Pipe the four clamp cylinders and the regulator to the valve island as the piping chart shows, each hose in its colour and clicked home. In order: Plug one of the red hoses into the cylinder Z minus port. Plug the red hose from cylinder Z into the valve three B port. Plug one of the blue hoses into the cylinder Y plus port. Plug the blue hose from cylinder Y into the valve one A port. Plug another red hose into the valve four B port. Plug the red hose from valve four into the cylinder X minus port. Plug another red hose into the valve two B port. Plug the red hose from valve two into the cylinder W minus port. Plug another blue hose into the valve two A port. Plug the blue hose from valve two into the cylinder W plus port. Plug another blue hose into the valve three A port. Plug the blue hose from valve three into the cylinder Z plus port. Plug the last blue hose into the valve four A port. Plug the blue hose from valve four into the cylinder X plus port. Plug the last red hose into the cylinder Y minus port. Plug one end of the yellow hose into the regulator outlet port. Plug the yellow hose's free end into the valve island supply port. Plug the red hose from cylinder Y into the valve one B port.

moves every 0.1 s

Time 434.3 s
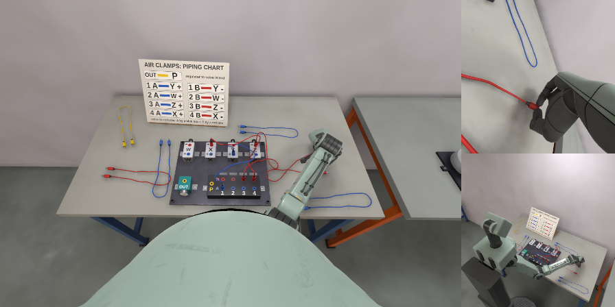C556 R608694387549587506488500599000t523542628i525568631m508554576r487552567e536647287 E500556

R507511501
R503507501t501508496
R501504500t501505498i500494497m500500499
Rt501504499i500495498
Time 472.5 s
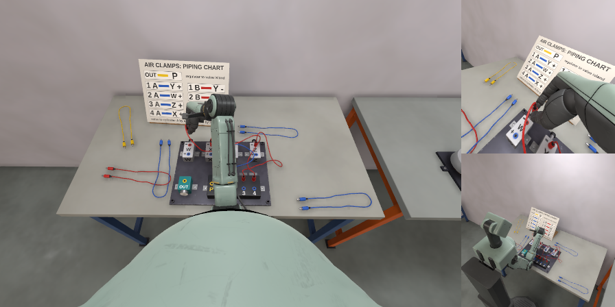C556 R462657389463592489468498595000t519543648i521569651m508554576r487552567e501650293 E500556

R511521512493500507500
R506519508495500505500
R503515505497500504500
R500512502
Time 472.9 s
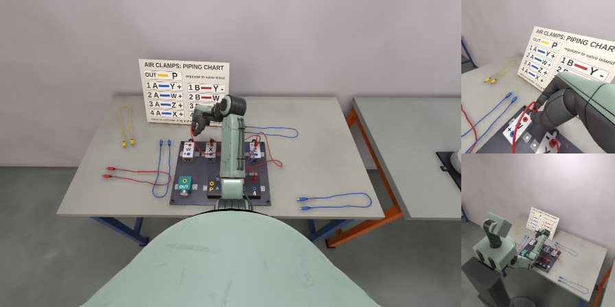C556 R465665392455587480467504594000t519543648i521569651m508554576r487552567e504648296 E500556

R497510500
R496507499t503519494i504481493
R497504499t502513497i502487496
Rt502511497i502489497
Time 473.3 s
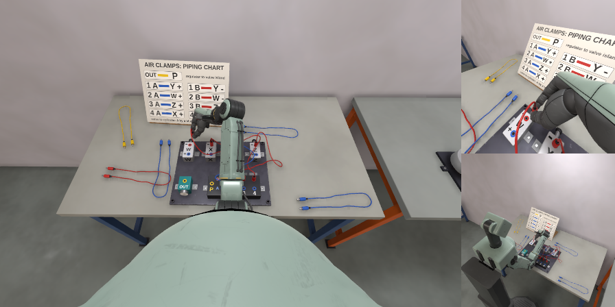C556 R464669392454587481467504594000t520543649i522569651m508554576r487552567e504649295 E500556

hold
hold
hold
hold
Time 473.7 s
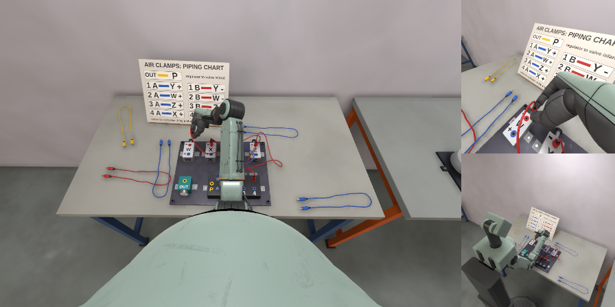C556 R464669392455587481467504594000t520543649i522570652m508554576r487552567e504649295 E500556

R498502499500500501500
R495506498
R491510496501500501500
R488513495501500502500
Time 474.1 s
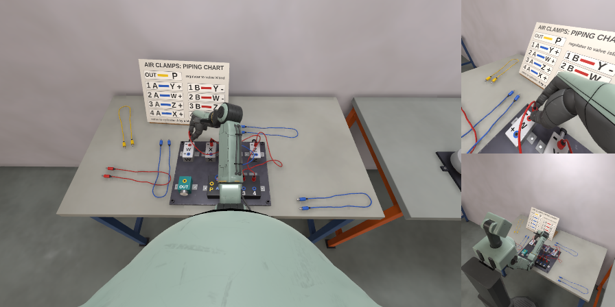C556 R461672391453586481467502594000t520543649i522570652m508554576r487552567e503650293 E500556

R490515495501500502500
R494513497
R497509498501500501500
R499506499
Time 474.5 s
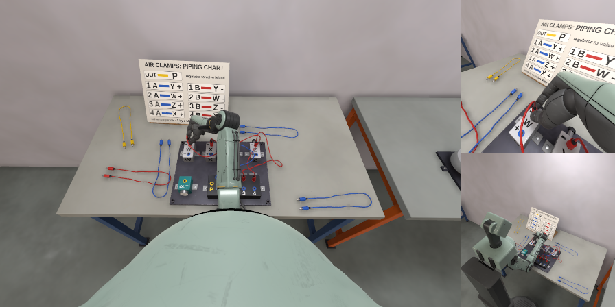C556 R458677390452586482466501594000t520543649i522570652m508554576r487552567e502651290 E500556

hold
hold
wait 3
R500501500
R500502501
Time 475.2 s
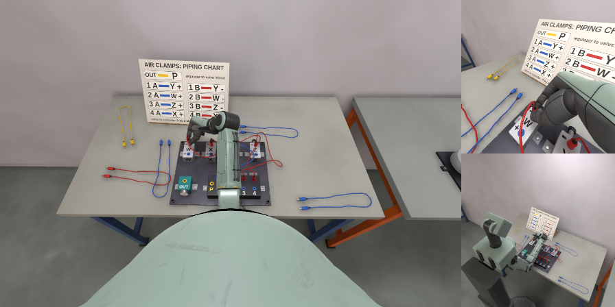C556 R458678390451586482467500594000t520543649i522570652m508554576r487552567e502652289 E500556

R500502501501500499500
R500502500
R499503500
R500503500
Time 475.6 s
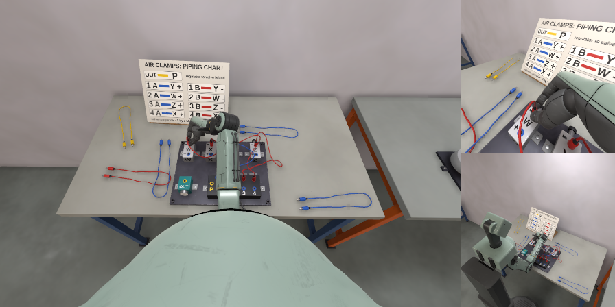C556 R458679390452586483466500594000t520543649i522570651m508554576r487552567e502652289 E500556

R500502500
R500502500
R500503500
Rt501512496i502485495
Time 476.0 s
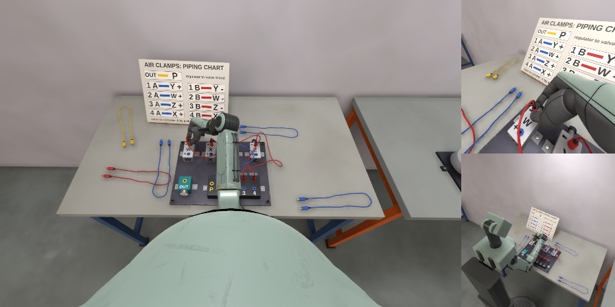C556 R458679390452586483467500594000t520543649i522570651m508554576r487552567e502652289 E500556

Rt501514495i502483494
Rt502516494i503481493
Rt502518494i504480493
Rt502521493i504479492
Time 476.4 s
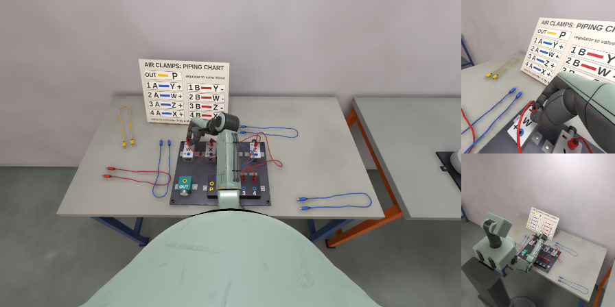C556 R458679390452586483467500594000t520543648i523569651m508554576r487552567e502652289 E500556

Rt502522492i503478491
hold
Rt502521493
R500502499
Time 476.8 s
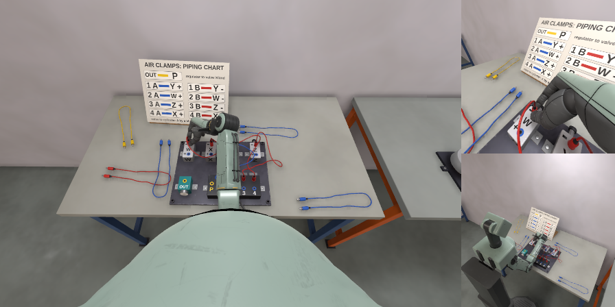C556 R458679390452586483467500594000t520543648i521569651m508554576r487552567e502652289 E500556

R500503499
R500504500
R500506500
R500506500
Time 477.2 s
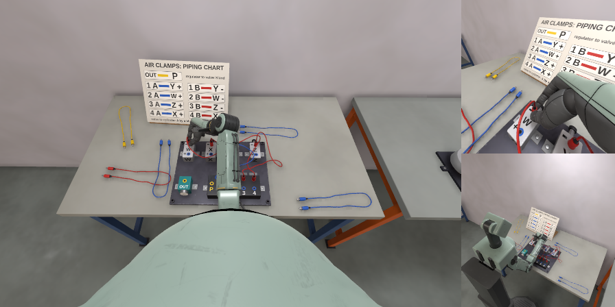C556 R458680391452586483467500594000t520543649i521569651m508554576r487552567e502652289 E500556

R499506500
hold
R500505499
hold
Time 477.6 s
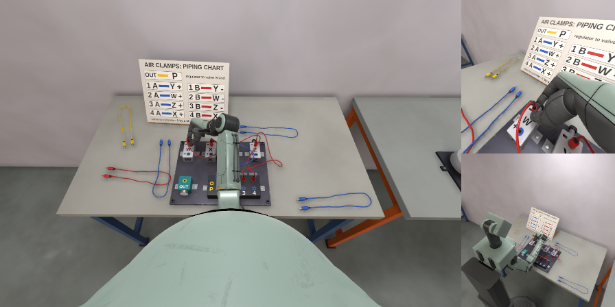C556 R458680391452586483467499594000t520543649i521569651m508554576r487552567e502652289 E500556

hold
hold
R499502500t501511497i502489497
R500500500t499500500i500499500
Rt500499500i500501500
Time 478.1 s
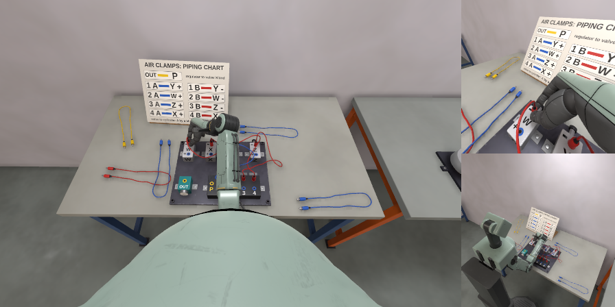C556 R458680390452586483467500594000t520542649i521570651m508554576r487552567e502652289 E500556

hold
R499500500t500500499i500501499
R498498499t501499500
R498498499t500496500i499504500
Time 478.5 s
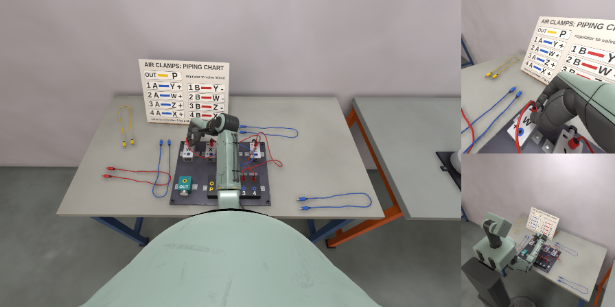C556 R458680390452586483467500594003t520540649i521571651m508554576r487552567e502652289 E500556

R498498499i499504500
Rt500497500
Rt500500499m500499506r500498505
Rt500501500i500500499m500499505r500496508
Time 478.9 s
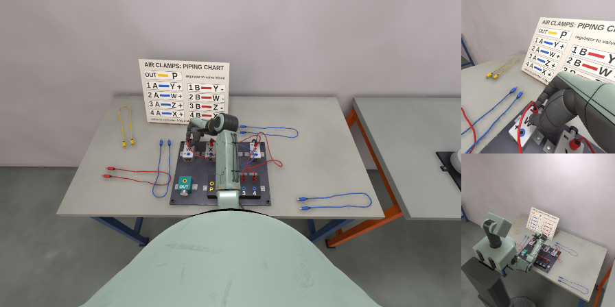C556 R458680390452586483467500594008t520537649i521575651m508553577r487551568e502652289 E500556

Ri500499500m500499509r500497509
Rt500501500i501497500m500500510r500499509
Rt500504500i501495500
R499500500t500505500i501494500r500500503
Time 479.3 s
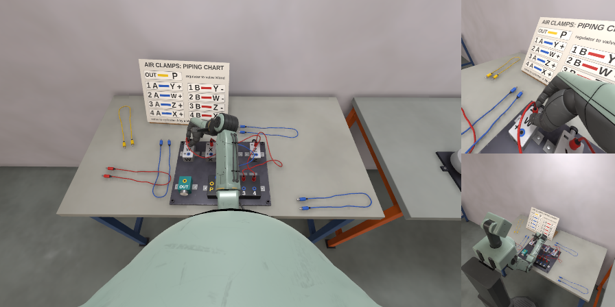C556 R458680390452586483467500594005t520539649i522573650m508552588r487548579e502652289 E500556

Ri500494500
Rt500505498i500494498
Rt502518494i503482493m500500497r500500497
Rt504530487i506471486m500499496r500500496
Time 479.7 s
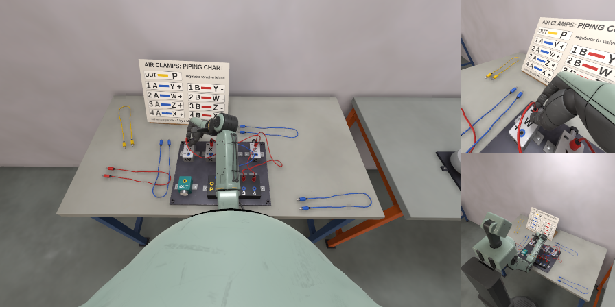C556 R457680390452586483467500594001t520541648i522569650m508553589r487548579e502652289 E500556

Rt504534485i506468484
Rt504534485i506468484m500500496r500500496
R501501500m500500496
R501503500i506467484m500500496r500500497
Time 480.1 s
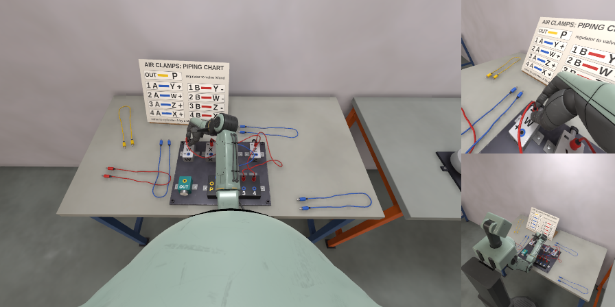C556 R458680390452586483467500594000t519543648i523569650m508552584r487548574e502652289 E500556

R501505500m500500496r500501497
R500507500
R500509500m500500496r500501497
R500511500
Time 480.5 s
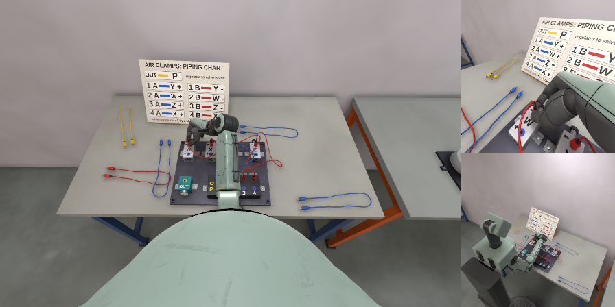C556 R458680391452586484467499594000t520543648i522569650m508552580r487549571e502652289 E500556

R500512500t504532486m500501497r500501497
R500512499
hold
Rm500501499r500501499
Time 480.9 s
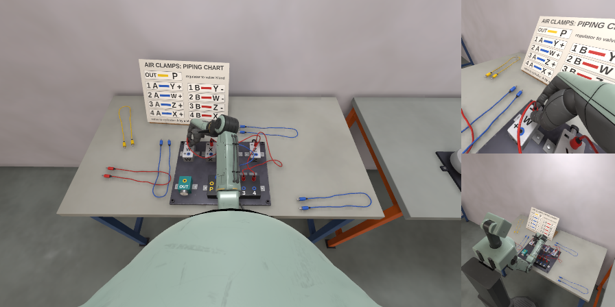C556 R458682391452586484467499594000t520543648i522569650m508553577r487550568e502652289 E500556

hold
hold
R499503500t502517494i503483493
R500499500t500501500i500499500m500499500r500499500
R500499500t500499500i500501500
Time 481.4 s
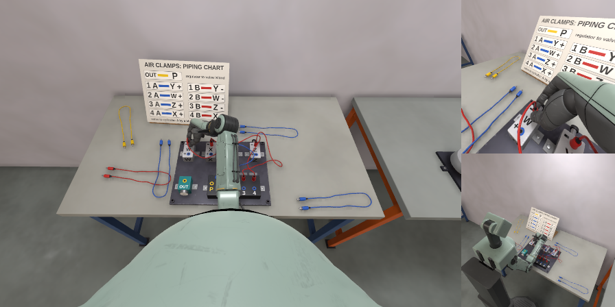C556 R458681390452586483467500594000t520543648i522569650m508554576r487551567e502652289 E500556

R500499500
R501498500t501500499i500500499
R502495501t501500500i500500499
R505489502t500496500i499504500m500500501r500500501
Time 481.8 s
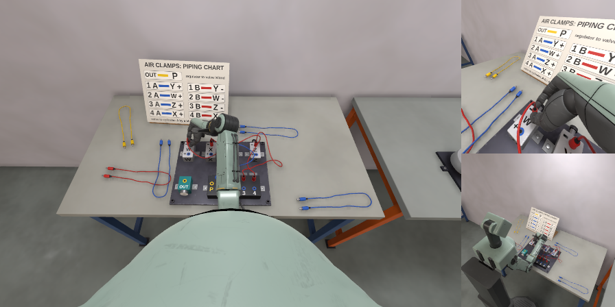C556 R458681390452586483467500594003t520541648i522571650m508553576r487550567e502652289 E500556

R507483503t500493500i499507500m500499506r500499506
R509475504t500494500m500499505r500497507
R511469504m500499509r500498508
R512468504m500501505r500499506
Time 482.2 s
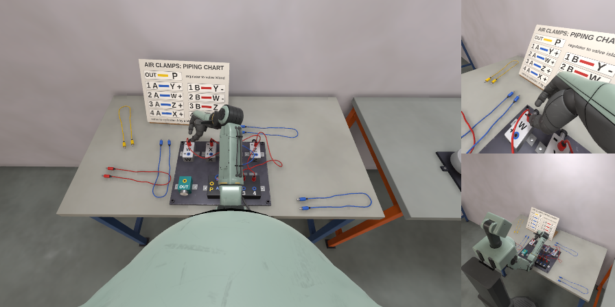C556 R462671392452586483467500594011t520535648i521578650m508552581r487548573e504650293 E500556

R510470503m500501505r500501505
R507478502i500499500m500500503
R504486502m500500503
R502494501
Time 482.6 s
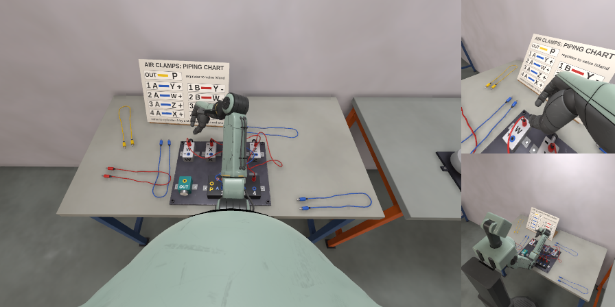C556 R466659393452586483467500594012t520534648i521578650m508552588r487549579e505648297 E500556

Rm500500502
hold
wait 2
Rt499499501i499503501
Rt499490503i498514503
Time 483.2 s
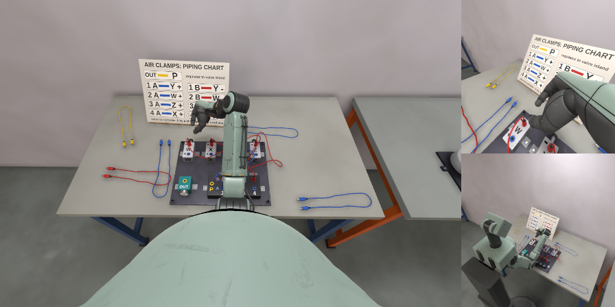C556 R466659393452586483467500594014t520533649i520579651m508552590r487549579e505647297 E500556

Rt499473503i498531502
Rt500462500i499538499
Rt501464496i501533495
Rt501477496
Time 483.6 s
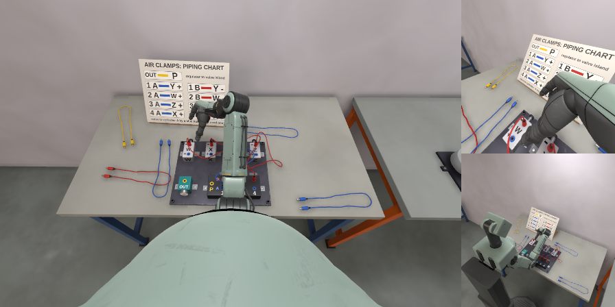C556 R466659393452586483467500594074t519494649i519621649m508552590r487549579e505647297 E500556

hold
hold
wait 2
R500497500e500497499
R500490500e500490500
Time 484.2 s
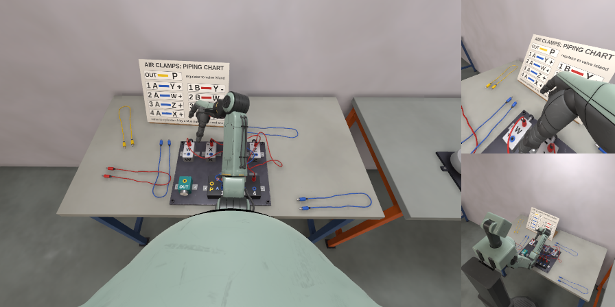C556 R466659393452586483467500594083t520487647i520625648m508552590r487549579e505647297 E500556

R500482500e500483500
R500476499e500479501
R500474499e500478501
R500477500e500479501
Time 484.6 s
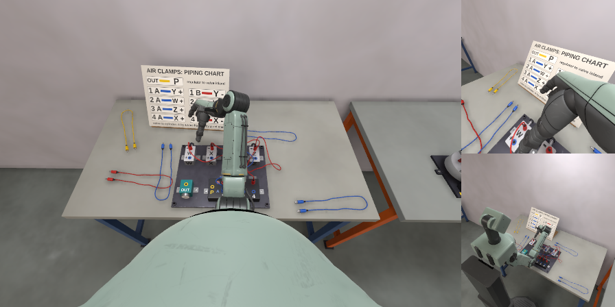C556 R466658393452586483467500594083t520487647i520625648m508552590r487549579e505646298 E500556

R500480501e500480500
R500485500e500481498
R500492500e500487497
hold
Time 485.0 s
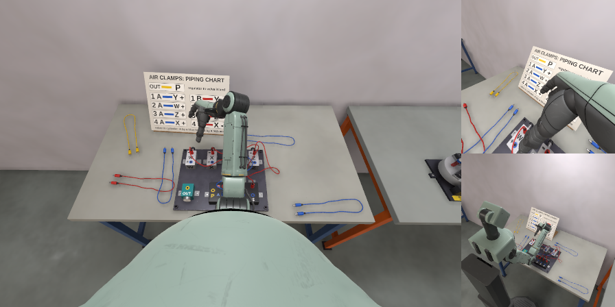C556 R466659393452586483467500594083t520487647i520625648m508552590r487549579e505647297 E500556

hold
hold
B499500500
B491500500
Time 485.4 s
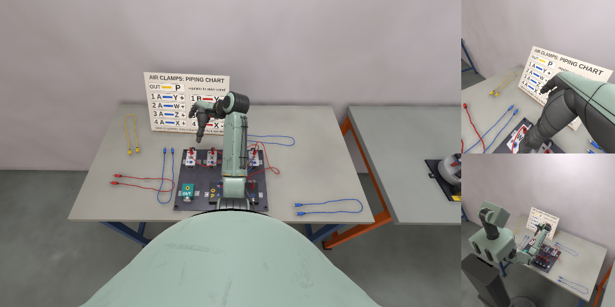C556 R466659393452586483467500594083t520487647i520625648m508552590r487549579e505647297 E500556

B478500500
B466500500
B461500500
B464500500
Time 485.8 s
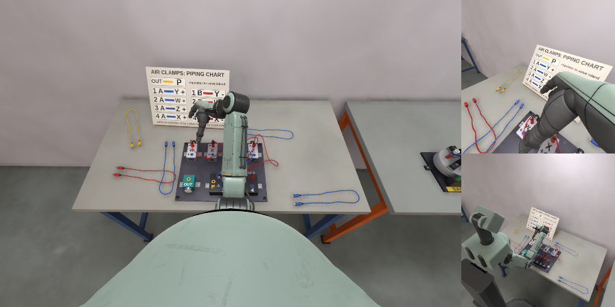C556 R466659393452586483466500594083t520487647i520625648m508552590r487549579e505647298 E500556

B474500500
hold
hold
hold
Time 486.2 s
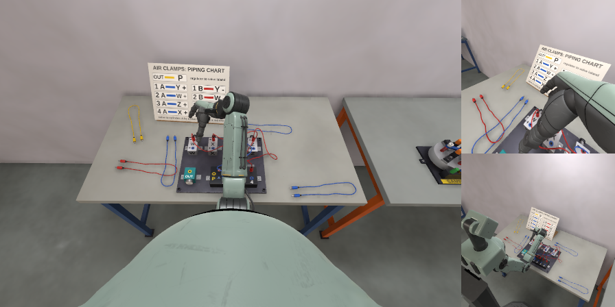C556 R466659394452586484467499594083t520487647i520625648m508552590r487549579e505648298 E500556

hold
hold
hold
hold
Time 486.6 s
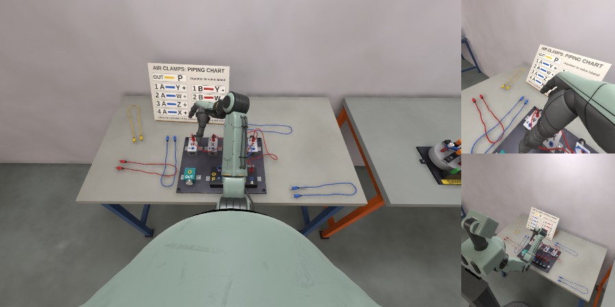C556 R466659393452586483467500594083t520487647i520625648m508552590r487549579e505647298 E500556

hold
hold
hold
hold
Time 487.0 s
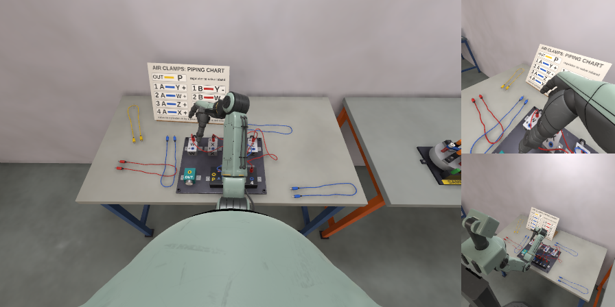C556 R466659393452586483467500594083t520487647i520625648m508552590r487549579e505647297 E500556

R503501498500503500500t500502500i500491502
R506503497500506499500t500505501i500488502
R510504494500509499500t500508501i500486501
R514505491501513499500t500509501i500488500
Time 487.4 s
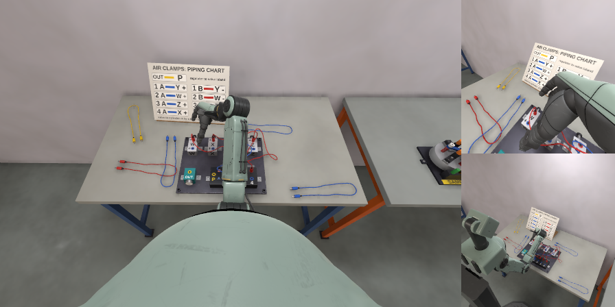C556 R468660392452587486473500596074t520490648i520615650m508552590r487549579e505650293 E500556

R519507488501518498500t499511500i499489500
R522508486500522498500t499511500i499490496
R523510486500524497500t500511500i500489490
R524511486499525497500t500509498i501490485
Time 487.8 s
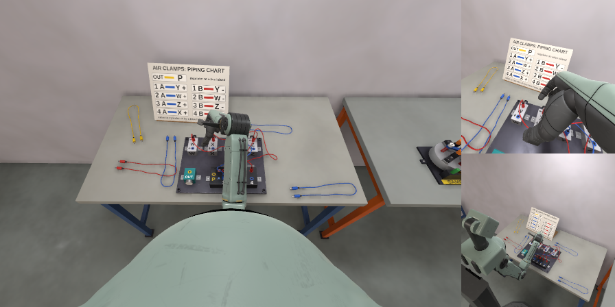C556 R478664387453588504507500600051t519505649i519598646m508552590r487549579e504656279 E500556

R524511485499525497500t501510493i503491485
R525510485499525497500t501511485i502491490
R526510484499526497500t502511482i502491496
R527510484499526497500t501509487i501490499
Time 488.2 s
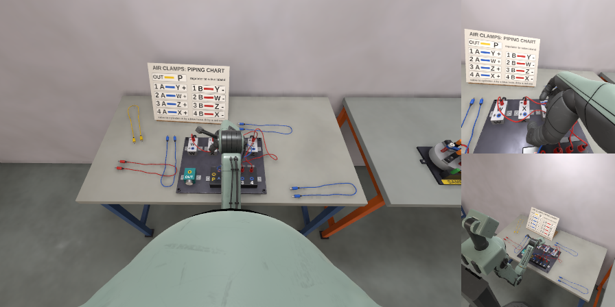C556 R490668381461590520545500589030t521520635i522586631m508552590r487549579e503660265 E500556

R530509483498525497500t501509494i501495500
R534509482498525497500t501510498i501495500
R538508480498526497500
R541506478497526498500t500506499i500498500
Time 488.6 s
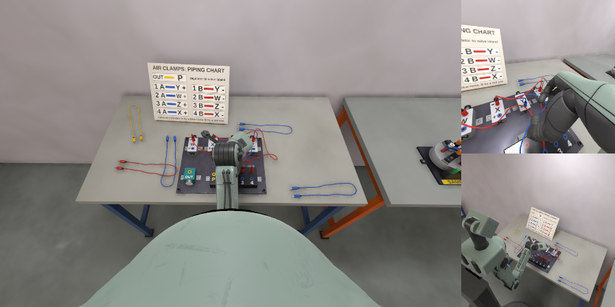C556 R506672373474591531576500565015t522531629i524579631m508552590r487549579e503661256 E500556

R543504478497525498500t500501500
R543504479497525498500t500501500
R541504480497526498500t500498500i500498500
R538503481496526498500t500504498i501494498m500500497r500500498
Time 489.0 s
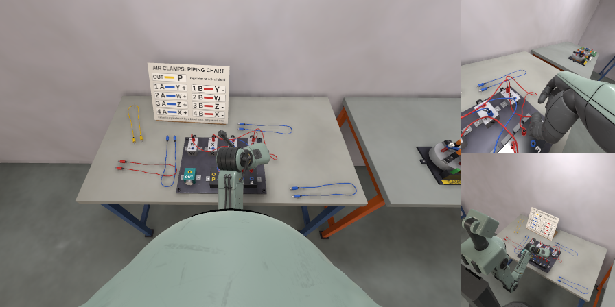C556 R525674363488593535595500531013t522533629i523578631m508552590r487549579e503662253 E500556

R536503482496526499500t500501500i500500499m499500500r500499500
R536503483496526499500t500502500i500502500r500500501
R536502483496526499500t500500501
R535502483497526500500
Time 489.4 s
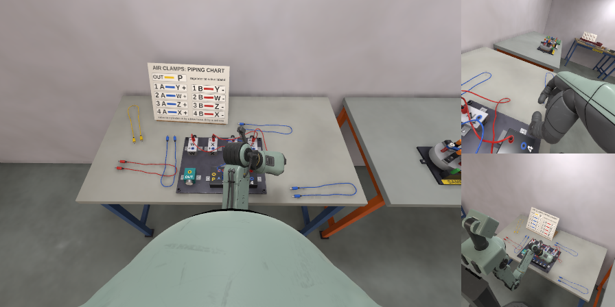C556 R540675356501594534600500497011t522535628i524577630m508552589r487548579e504661258 E500556

R534504485497525500500
R532506486496523500500
R528510487497520500500
R524514489498517500500
